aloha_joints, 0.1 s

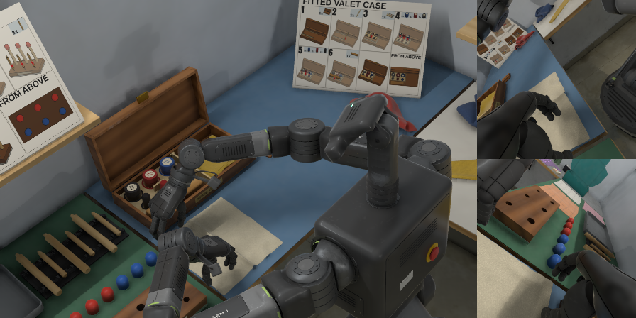R joints 84 -7 -81 45 102 -59 -46, 544 180 48, 0 5 -100, 0 100 5, 51, tips 15 14 124, 23 80 126, 6 80 126, -10 40 66, -22 39 60. L joints 81 70 -86 123 106 -56 -46, 350 198 47, 0 0 -100, 0 100 0, 57, tips 15 -11 124, 24 -83 125, 6 -83 125, -10 -40 66, -22 -39 59. Torso joints 231. Base. Camera -484 926 1496, 51 -51 -69, -73 -68 -5
[1.419, 1.230, -1.503, 2.140, 1.853, -0.986, -0.809, 0.59, 0.015, -0.011, 0.124, 0.024, -0.083, 0.125, 0.006, -0.083, 0.125, -0.010, -0.040, 0.066, -0.022, -0.039, 0.059, 1.469, -0.126, -1.405, 0.793, 1.780, -1.034, -0.806, 0.53, 0.015, 0.014, 0.124, 0.023, 0.080, 0.126, 0.006, 0.080, 0.126, -0.010, 0.040, 0.066, -0.022, 0.039, 0.060, 0.231, 0.000, 0.000, 0.000]

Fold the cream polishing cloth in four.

[1.440, 1.190, -1.490, 2.164, 1.840, -0.989, -0.731, 0.60, 0.015, -0.010, 0.124, 0.024, -0.083, 0.125, 0.006, -0.083, 0.125, -0.010, -0.040, 0.066, -0.021, -0.039, 0.059, 1.489, -0.050, -1.422, 0.907, 1.786, -1.040, -0.754, 0.61, 0.015, 0.010, 0.124, 0.023, 0.084, 0.126, 0.006, 0.083, 0.126, -0.010, 0.040, 0.067, -0.021, 0.039, 0.060, 0.231, 0.000, 0.000, 0.000]
